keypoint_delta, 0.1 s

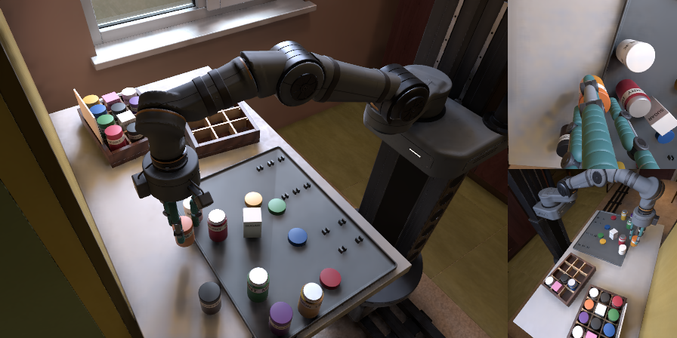R -142 687 497, 0 100 0, 1 0 100, 43. Camera 779, 1 72 70, 100 -2 0

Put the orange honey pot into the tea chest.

R507460531499500506503500497
